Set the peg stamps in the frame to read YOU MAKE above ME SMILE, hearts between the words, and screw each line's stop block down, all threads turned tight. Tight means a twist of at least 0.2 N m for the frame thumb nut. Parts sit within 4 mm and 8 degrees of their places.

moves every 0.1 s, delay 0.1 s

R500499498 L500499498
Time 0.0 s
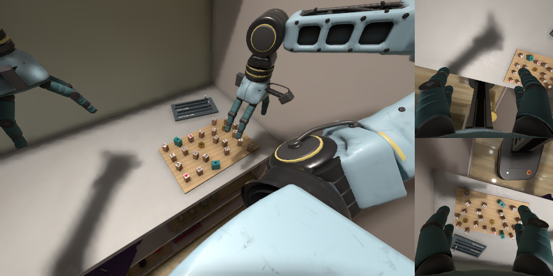C549 R533582339500600500432500426112t519434631i519566631m481566631r481434631e596517297 L425559315500600500568500574112t519566631i519434631m481434631r481566631e426519239

B500499504
B501496515
B502493530
R500500500 B503489545
B504486556
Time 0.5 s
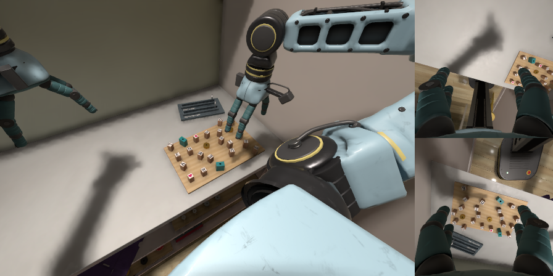C549 R533582339500600500432500426112t519434631i519566631m481566631r481434631e596517297 L424559315500600500568500574112t519566631i519434631m481434631r481566631e426519240

L500500499 B504484564
B504484569
B505484571
B505484569
B504484564
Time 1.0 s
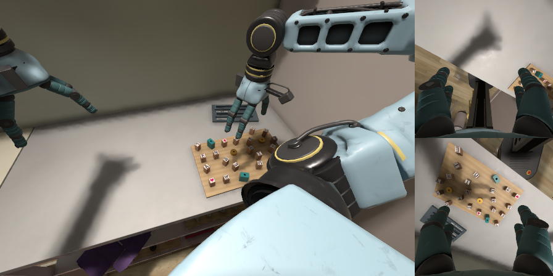C549 R533582339500600500432500426112t519434631i519566631m481566631r481434631e596517297 L424559315500600500568500574112t519566631i519434631m481434631r481566631e426519239

B504486556
B503489544
B502493530
B501497515
hold
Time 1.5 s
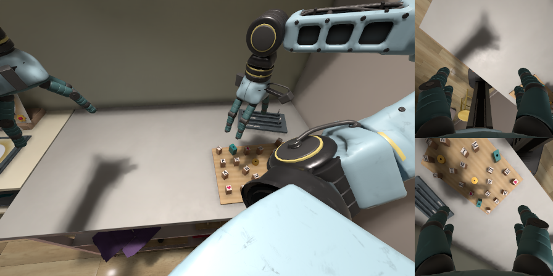C549 R533582339500600499432500426112t519434631i519566631m481566631r481434631e596517296 L424559315500600500568500574112t519566631i519434631m481434631r481566631e426519239

hold
hold
hold
hold
hold
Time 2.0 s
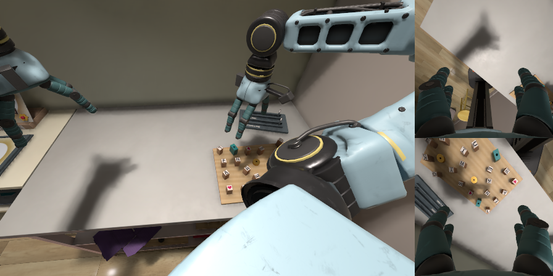C549 R533582339500600500432500426112t519434631i519566631m481566631r481434631e596517297 L424559315500600500568500574112t519566631i519434631m481434631r481566631e426519239

hold
R502502498499505499500e501504504
R505505498498510498500t500506500i500494500m500494500r500506500e503508506
R510510498497516496500t500512500i500488500m500488500r500512500e502505505
R514514498496521496500t500511500i500489500m500489500r500511500
R517517498495523496500t500511499i500489499m500489499r500511499
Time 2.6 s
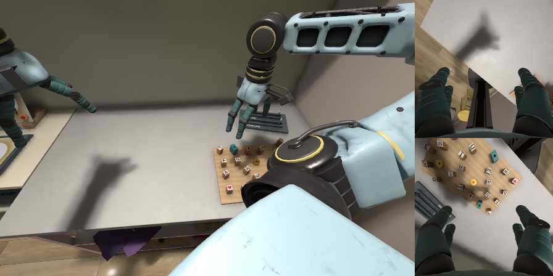C549 R535584339502600497424500435098t519443631i519558632m481558632r481442632e597518298 L425559315500600500568500574112t519566631i519434631m481434631r481566631e426519239

R518518498494525496500t500511500i500489500m500489500r500511500
R519519498494525496500t500511500i500489500m500489500r500511500
R519519499494525496500t500512500i500488500m500488500r500512500
R519520499493525497500t500512500i500489500m500489500r500511500
R520520499493525497500t500512500i500489500m500489500r500511500
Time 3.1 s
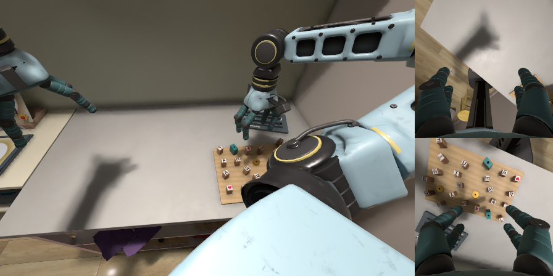C549 R543592339505599487406500465064t519461631i519541631m481541631r481459631e596516298 L424559315500600500568500574112t519566631i519434631m481434631r481566631e426519239

R520519500493525498500t500512500i500488500m500488500r500512500
R520519500493525498500t500512500i500488500m500488500r500512500
R520519501493526499500t500505500i500488500m500488500r500512500
R519519501493526500500t500505500i500494500m500494500r500506500
R520520501493525500500t500501500
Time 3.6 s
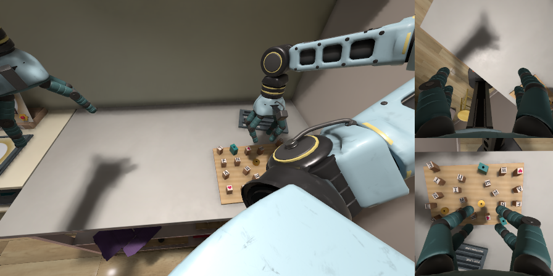C549 R550600339500597475400500500032t519476631i519525632m481525632r481475632e595516298 L424559315500600500568500574112t519566631i519434631m481434631r481566631e426519239

R520520501493525500500t500507498i500492497m500492497r500508497
R521520501493525501500t500501499i500498499m500498499r500502499
R520519501494525502500t500505499i500492498m500492498r500508498
R521519502494525502500t500498501i500501501m500501501r500499501
R521519502494525502500
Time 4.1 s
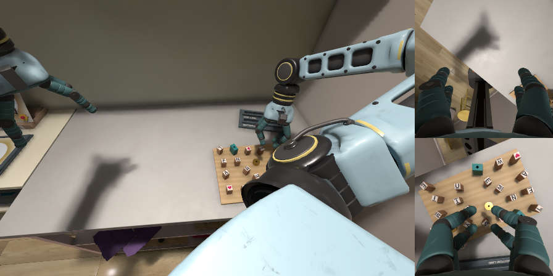C549 R558608340488594468406500535020t519482630i519518630m481518630r481482630e596518299 L424559315500600500568500574112t519566631i519434631m481434631r481566631e426519239

R521520502494525503500e502506505
R521520502494525503500
R521519502495525504500
R518518502495523504500
R513516500497518503500
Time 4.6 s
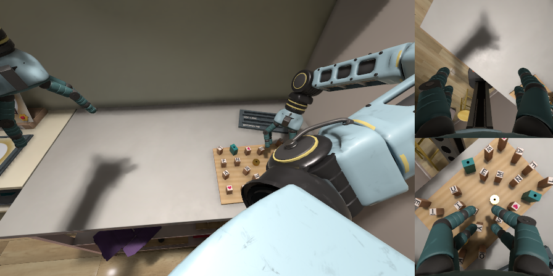C549 R566617341471590467424500565025t519479631i519521631m481521631r481479631e597521300 L424559315500600500568500574112t519566631i519434631m481434631r481566631e426519239

R508512500498511502500
R504507499
R502503499500502500500
hold
hold
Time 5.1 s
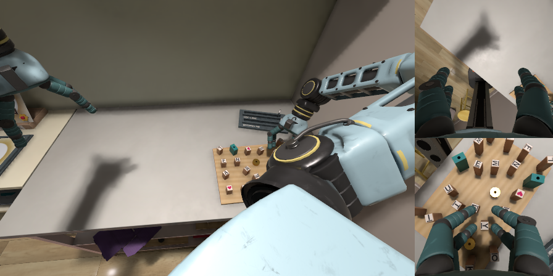C549 R569621342465588469434500575025t519479631i519521631m481521631r481479631e598523301 L424559315500600500568500574112t519566631i519434631m481434631r481566631e426519239

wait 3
R500499498
hold
hold
R500499498
hold
hold
R499504499
R499509499
R499513499
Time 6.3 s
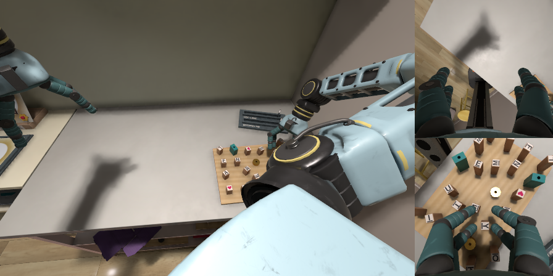C549 R569621342465588469433500575025t519479631i519521631m481521631r481479631e598523301 L424559315500600500568500574112t519566631i519434631m481434631r481566631e426519239

R500514499t500505500i500495500m500495500r500505500
R500511499
R500508499t500505500i500495500m500495500r500505500
R500504499t500503499i500496499m500495499r500504499
Rt500506498i500491497m500491497r500509497
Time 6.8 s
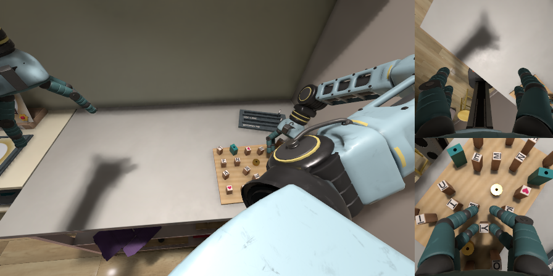C549 R569626342465588469433500575015t519484631i519516631m481516631r481484631e598525304 L424559315500600500568500574112t519566631i519434631m481434631r481566631e426519239

Rt500507497i500488495m500487495r500513495
R500499499
R499493501500501500500t500496502i500506503m500500501r500500501
R498485506500504500500i500509504
R494473520500510500500
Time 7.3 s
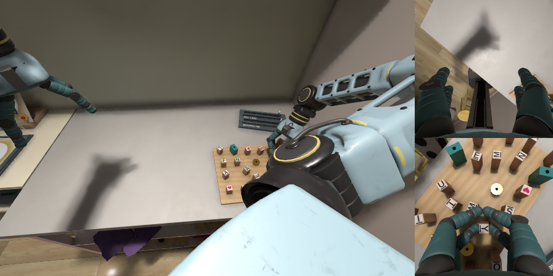C549 R568626342465588469434500575005t519488630i519509629m481516631r481484631e598525303 L424559315500600500568500574112t519566631i519434631m481434631r481566631e426519239

R490465537500517500500
R485468553500522500500r500502499
R482477563500525500500m500498499
R481487568501526501500e495524529
R481494570501526501500r500502499
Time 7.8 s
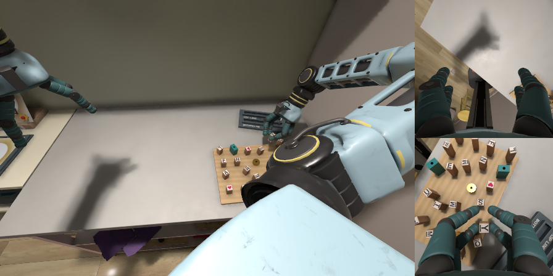C549 R564615360459588478455501589013t519485631i519514631m481516632r481484631e597527309 L424559315500600500568500574112t519566631i519434631m481434631r481566631e426519239

R481497570501527501500m500497499r500503499
R481499570501527500500
R480499571501527500500
R481500570501527500500
R482500566501527500500r500503499
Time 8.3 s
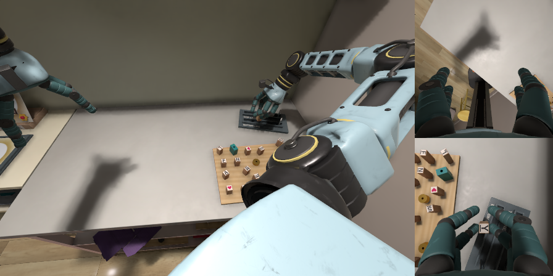C549 R556613390453588494489501599013t519485631i519515631m481516631r481484631e591540323 L424559315500600500568500574112t519566631i519434631m481434631r481566631e426519239

R485501559501526500500
R489501543502520500500m500496498r500504499
R493501526502513500500
hold
R498500504501503500500
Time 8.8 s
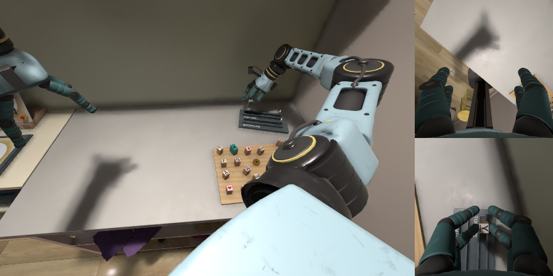C549 R551614409453588507517501599013t519485631i519515631m481515631r481484631e585550330 L424559314500600500568500574112t519566631i519434631m481434631r481566631e426518239

Rm500496499
hold
Rr500505499
hold
hold
R499500491500498500500
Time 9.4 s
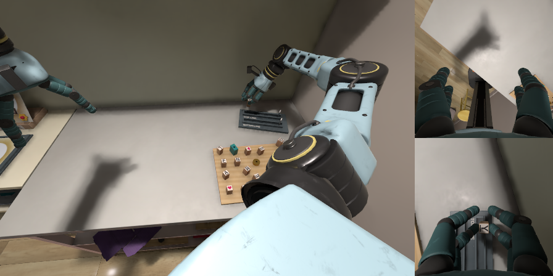C549 R551614410454588508519500598013t519485631i519515631m481516631r481485631e585550330 L424559315500600500568500574112t519566631i519434631m481434631r481566631e426518239

R498503486501496500500m500495499
R496509487501496500500
R496516491
R496521495r500505498
R497522498
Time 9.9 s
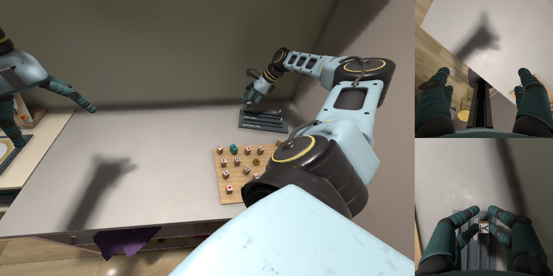C549 R550618407453588507515500599013t519485631i519515631m481515631r481485632e586549329 L424559315500600500568500574112t519566631i519434631m481434631r481566631e426518239

R498519499
R499514498t500494500i500506500m500501499r500499498
R500509498m500502499r500497499
Ri500505500m500503499r500496499
R500502498m500503499r500496500
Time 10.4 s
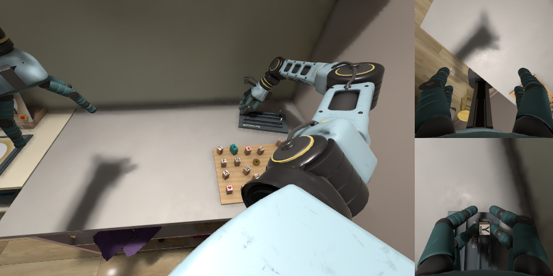C549 R549625407453588507515500599023t519480631i519519631m481517631r481483630e585552330 L424559315500600500568500574112t519566631i519434631m481434631r481566631e426518239

Rm500503500
Rr500498501
Rm500502501
Rr500499501
hold
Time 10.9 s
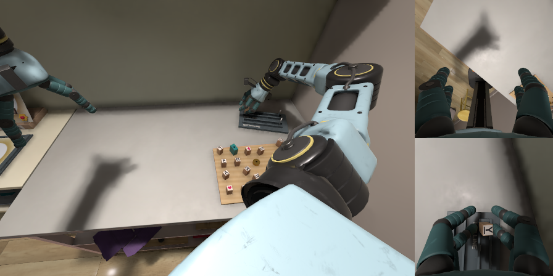C549 R549625407453588507515500599025t519479631i519521631m481521631r481479631e585552330 L424559315500600500568500574112t519566631i519434631m481434631r481566631e426518239

hold
hold
R500497499
R501496500500501500500t500505500i500495500m500495500r500505500
R501494500
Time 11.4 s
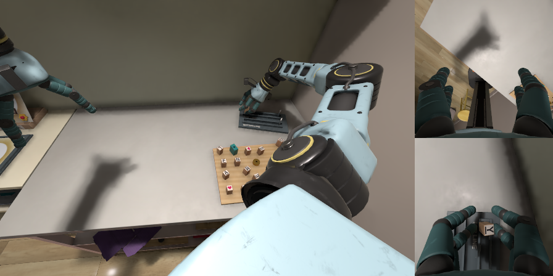C549 R549625407453588507515500599025t519479631i519521631m481521631r481479631e585552330 L424559315500600500568500574112t519566631i519434631m481434631r481566631e426518239

R501494500500502500500t500505500i500495500m500494500r500505500
Rt500503499i500495499m500495499r500505499
R500496499t500501500i500499500m500499500r500501500
R500497499m500498500r500502500
R500497499500501500500
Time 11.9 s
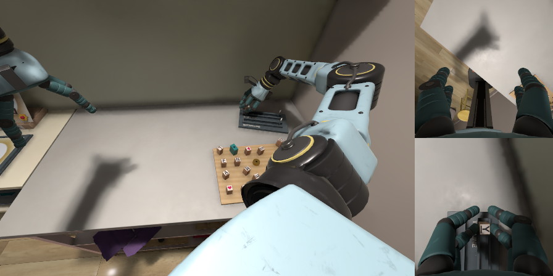C549 R549623407453588508517500599013t519485631i519514631m481516631r481484631e585551330 L424559315500600500568500574112t519566631i519434631m481434631r481566631e426518239

R500496499
R501493498500502500500m500498499r500503499
R501491498
R502490498m500497499
R501492498r500503499
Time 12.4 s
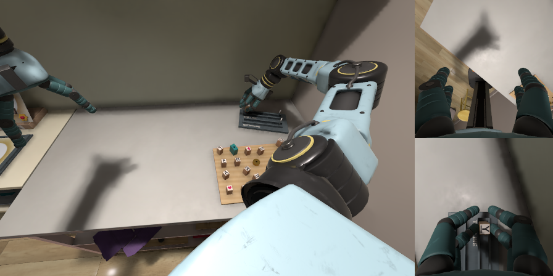C549 R549621407454588509519500598014t519485631i519515631m481516631r481484632e585550330 L424559315500600500568500574112t519566631i519434631m481434631r481566631e426518239

hold
hold
Rr500504498
Rm500496499
hold
